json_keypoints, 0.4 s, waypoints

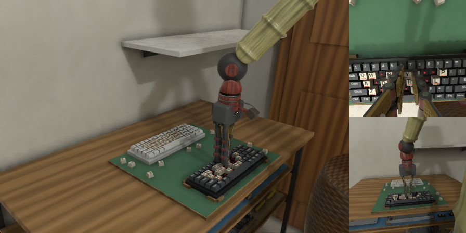R 373 292 60, 0 0 -100, 18 -98 0, 14. Camera -173 912 512, 73 -57 -37, -61 -79 2
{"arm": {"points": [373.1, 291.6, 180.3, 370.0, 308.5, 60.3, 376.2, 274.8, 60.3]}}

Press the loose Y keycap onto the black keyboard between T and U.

{"arm": {"points": [373.7, 291.6, 180.5, 368.9, 316.1, 60.5, 377.6, 267.6, 60.4]}}
